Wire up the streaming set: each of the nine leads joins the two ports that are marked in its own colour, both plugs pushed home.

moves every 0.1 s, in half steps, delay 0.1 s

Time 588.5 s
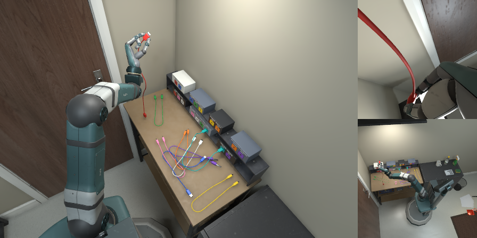C549 R467609457567453557427443538006t517531624i516560625m507545562e443599341

R506592525471500504500t500521492i504479491
R507600527468500504500t498514495i502486495
R509604528466500505500t499512496i501488496
R508604531466500505500t501510497i499489496
R508604531466500505500t503514496i501487495
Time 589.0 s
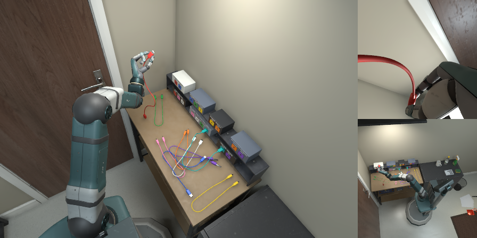C549 R469640466569476568430455555007t514531624i516560625m507545562e444603346

R510604530468500507500t504517495i503484494
R511604532468500507500t503519494i503482493
R511602532466500505500t503522492i503480492
R511600532466502505500t504524491i504478491
R514602532468502507500t504525491i504477490
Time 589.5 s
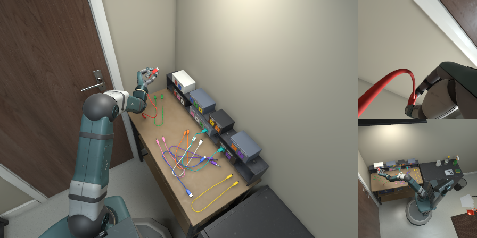C549 R471667474570499571432469566006t515531624i518560625m507545562e446611354

R515602534469502505500i502476490
R514600537469502505500t507523491i494477489
R514600537468502507500
R517600537468502507500t511523491
R518600539470502507500
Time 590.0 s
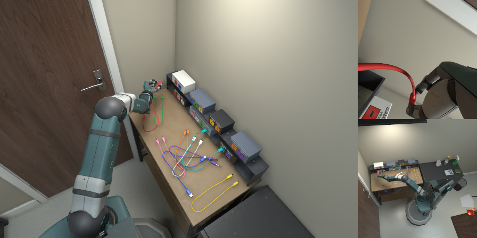C549 R476696484571523567434486574006t515531624i517560625m507545562e448624364

R521598539472502506500i503477490
R524592539472502506500
R526582538476502505500
R529572536479504505500t502525491i499475489
R529556533485504503500
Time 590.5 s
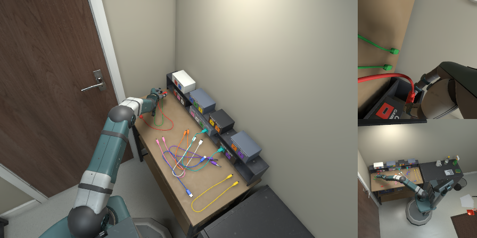C549 R484721494571541557437501577006t518532624i521560626m507545562e452644372

R529542529490502503500
R525528524494502502500
R523516518496502501500t503522492i502479492
R513508508t502514495i501487495
R504502502t501511497i501490497
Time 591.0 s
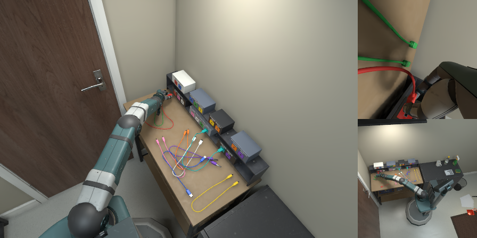C549 R490728500572546553438506579006t520531624i515560625m507545562e455658374

hold
Rt499510497
Rt499511497
hold
R501498502496498498500
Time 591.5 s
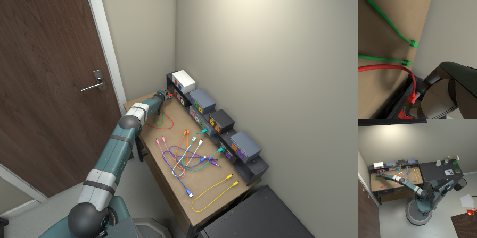C549 R490728500572546553438506578007t519531624i515561626m507545562e455658374

R506498505488496494500
R508498507484494492500
R508498507481494491500
R509498506485496493500t499511497i502489496
R508498504492498496500
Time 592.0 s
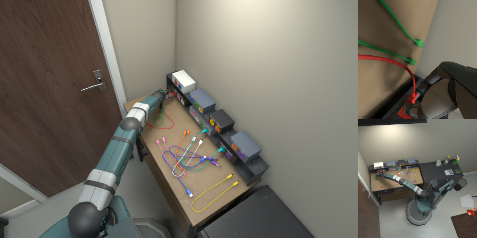C549 R492728501573548550436521574007t519531624i515561625m507545562e455663375

R507500502
R506498505
R506500505
R505500504
R507498502t499514496i502487496
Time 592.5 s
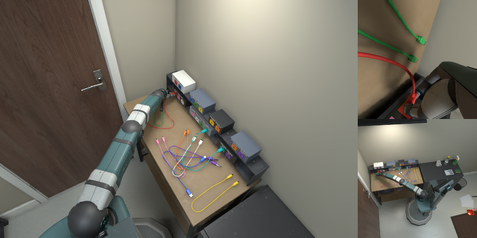C549 R493728502573548549436522574007t518531624i516560625m507545562e455668375

R508498504t499517495i502484495
R508500504t499519493i503482493
R500500500t499522492i503480492
Rt499522492i504478491
R500500500
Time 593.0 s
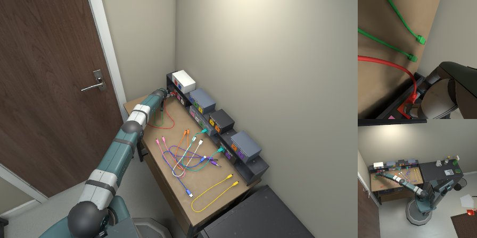C549 R494728502573548549436521574006t517531624i516560625m507545562e455667375

hold
hold
hold
Rt500523491i504477490
Rt501525490
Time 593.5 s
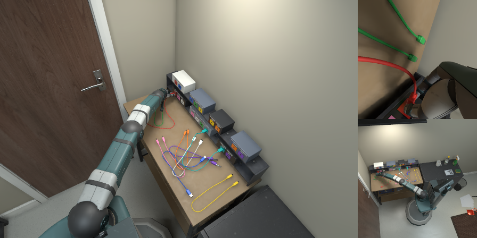C549 R494727502573548549436521574006t517531624i518560625m507545562e456667375

R498500497t501524491
R494500495504502502500t503515495i496483493
R495500496516506508500t506508498i493488496
R499502496524510512500t508509498
R504502499i500489496
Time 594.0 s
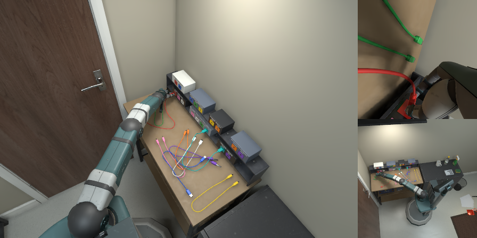C549 R493728502572546551438510578007t516531624i515560626m507545562e455662375

R504502502504502502500
R505500504
R507500502t500512497
R507500502
R508500504t499513496i502488496
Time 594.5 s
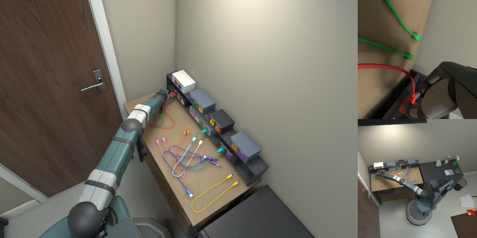C549 R494728502573546551439508579007t519531624i516560625m507545562e456664375

R508500504t499516495i502485495
R508500504t499519494i503483494
R508502504502500499500t499521492i503481492
Rt500524491i504479491
Rt499525490i504477490
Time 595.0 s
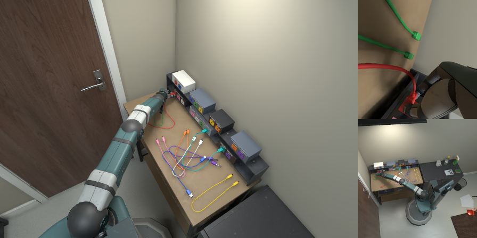C549 R494728502573545551439508579006t519531624i516559625m507545562e456665375

hold
hold
R505502504
hold
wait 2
Rt500527489i499475488
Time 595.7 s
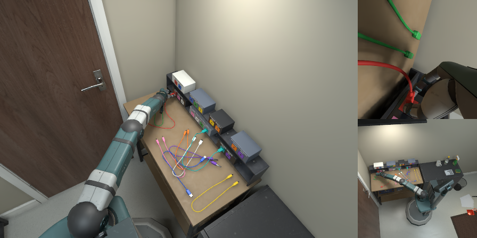C549 R495728502573545551439508579006t519531624i522559625m507545562e456665375

R506502505i499474488
R509502506t501527489
Ri504475489
R511500504500502500500
R512500506
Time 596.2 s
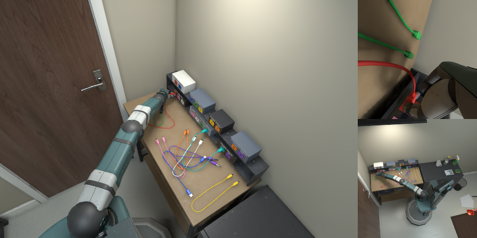C549 R495728503573546551439508579006t519531624i516560625m507545562e456666375

hold
R512502506
Rt499526490
R512502506
R512502506
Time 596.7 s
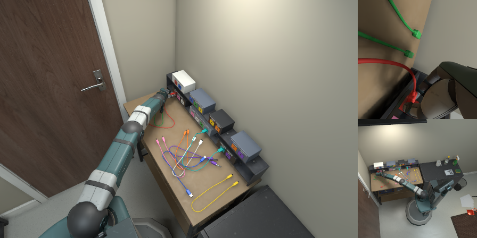C549 R495728503573546551439508579006t520532624i516560625m507545562e456668375

R512502506
hold
R512502506
hold
Rt499532486i506468484
R515502507t500533485i507467483
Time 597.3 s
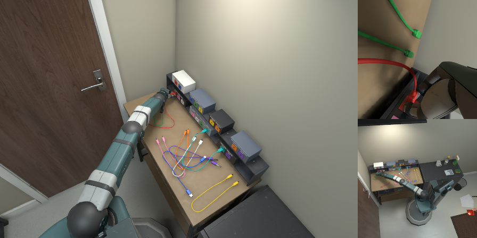C549 R495728503573546551439508579005t520532624i516560625m507545562e456668374

Rt500534484i507467482
R515502507
R516502508
hold
R518502507
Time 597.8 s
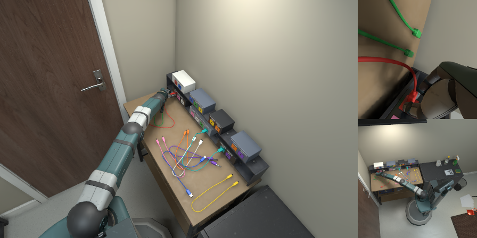C549 R495728503573546551439509579005t521532623i516559625m507545562e456669374

R518502507
R518502507
hold
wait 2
Rt500539480i508463478
R518502507t500540479i508461477
